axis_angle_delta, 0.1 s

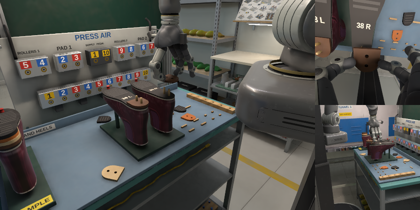R 430 -82 262, 0 -1 -100, -26 -97 1, 49, tips 0 -38 162, 30 94 176, 0 33 161, -30 95 176. Base. Camera 108 547 479, 47 -78 -42, -86 -51 -2

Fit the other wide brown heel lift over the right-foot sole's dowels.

position: 0.3 1.6 -0.9; rotation: 0.12 0.09 -0.99 3.4; gripper: 3.3; thumb: 0.0 1.7 -0.8; index: 0.0 0.0 0.0; middle: 0.0 -2.6 -1.2; ring: 0.0 0.0 0.0
